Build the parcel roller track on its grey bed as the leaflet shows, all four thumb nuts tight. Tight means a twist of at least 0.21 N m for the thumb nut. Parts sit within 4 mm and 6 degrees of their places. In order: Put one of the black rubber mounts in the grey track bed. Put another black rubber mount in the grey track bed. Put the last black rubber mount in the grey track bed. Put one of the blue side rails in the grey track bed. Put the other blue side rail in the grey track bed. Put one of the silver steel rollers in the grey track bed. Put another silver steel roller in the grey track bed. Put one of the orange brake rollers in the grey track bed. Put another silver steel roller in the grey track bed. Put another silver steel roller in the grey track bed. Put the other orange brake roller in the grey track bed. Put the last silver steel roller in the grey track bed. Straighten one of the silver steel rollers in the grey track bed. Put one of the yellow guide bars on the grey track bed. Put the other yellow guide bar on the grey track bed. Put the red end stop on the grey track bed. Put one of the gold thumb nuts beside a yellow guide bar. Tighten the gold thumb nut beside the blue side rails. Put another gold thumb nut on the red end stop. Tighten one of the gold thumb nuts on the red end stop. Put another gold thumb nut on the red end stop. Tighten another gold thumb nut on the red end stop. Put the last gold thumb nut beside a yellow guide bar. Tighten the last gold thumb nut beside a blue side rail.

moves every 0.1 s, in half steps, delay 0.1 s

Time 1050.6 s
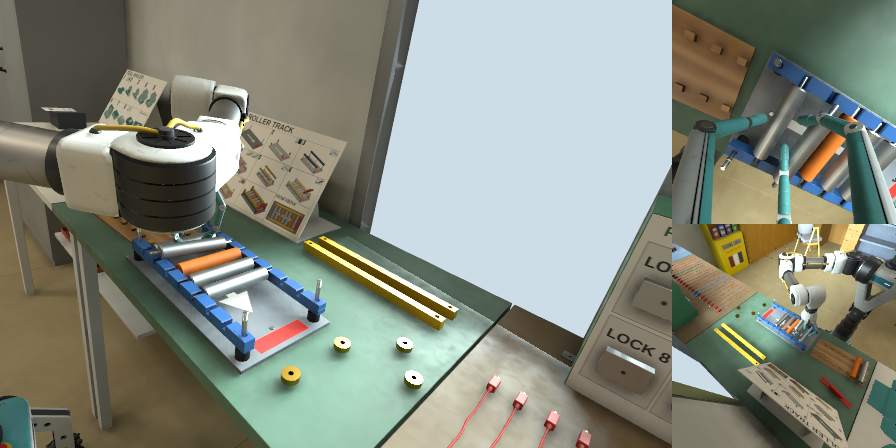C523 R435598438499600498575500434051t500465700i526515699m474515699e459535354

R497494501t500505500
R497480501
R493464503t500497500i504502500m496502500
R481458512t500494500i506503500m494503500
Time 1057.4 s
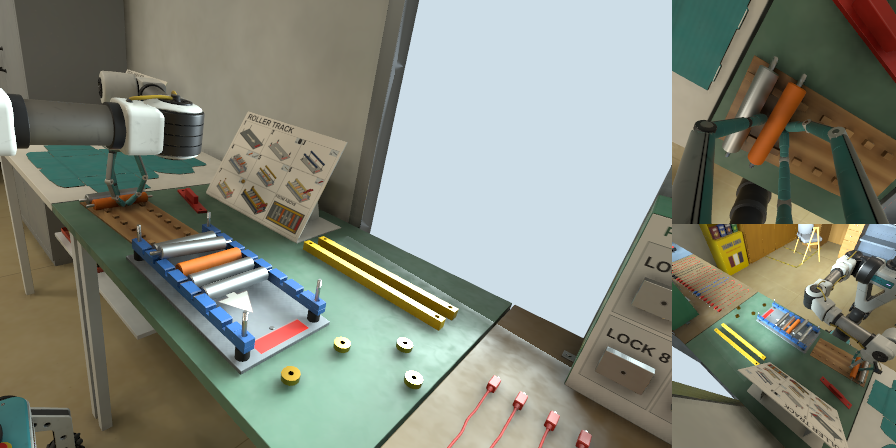C523 R371606493500600500579500438021t500465699i508505699m495504700e431537427

Rt500516497i481488492m518489491
Rt500517496i481489491m519488490
Rt500517496m519488490
R497486501i482489491m519488490
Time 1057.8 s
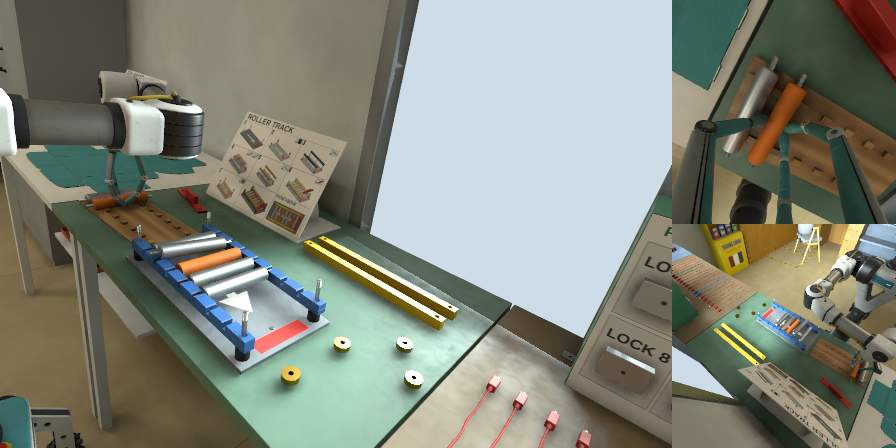C523 R371607493500600500579500439016t500467699i504503698m496503699e431537427

R498466499i481488491
R499444497
R504430493
R522428478
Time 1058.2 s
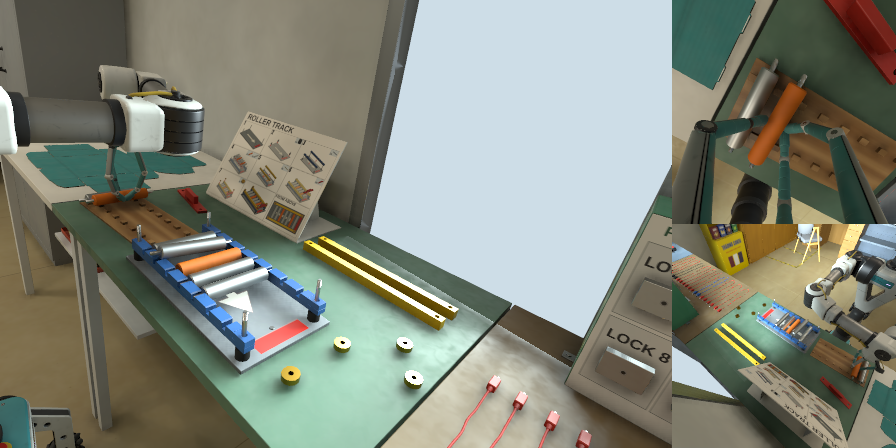C523 R372600493500600500579500439016t500467699i504503698m496503699e431533427

R548432459
R573444437
R589454423
R597466416498502499500
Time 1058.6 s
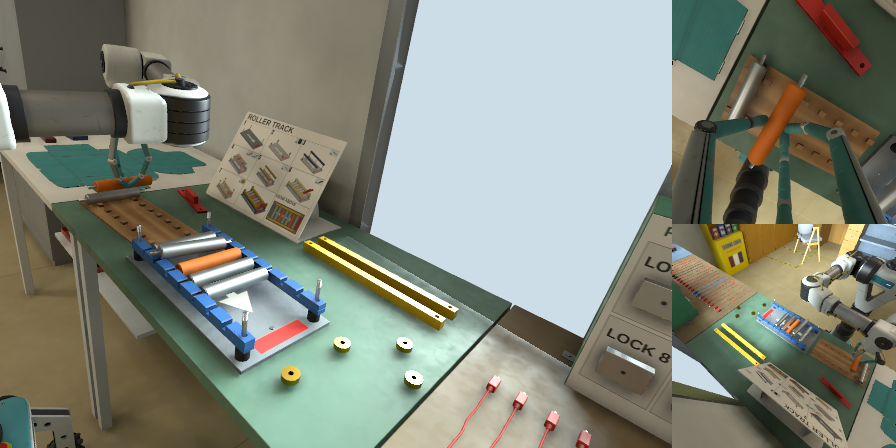C523 R381589485500600501579501438016t500467699i504503698m496503699e440528416

R598474414
R601478414498502499500
R601482414498502499500
R601484414
